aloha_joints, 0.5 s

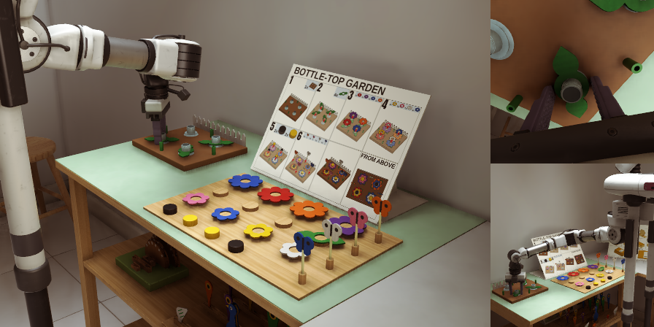R joints 18 77 -98 77 -102 80 -62, 789 214 34, 2 -1 -100, -84 -55 -1, 50. Torso joints 683. Base. Camera -360 -993 601, 73 57 -37, 61 -79 0
[0.314, 1.348, -1.710, 1.347, -1.783, 1.391, -1.081, 0.46, 0.683, 0.000, 0.000, 0.000]

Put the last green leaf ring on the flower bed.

[0.330, 1.358, -1.681, 1.376, -1.782, 1.425, -1.075, 0.46, 0.682, 0.000, 0.000, 0.000]
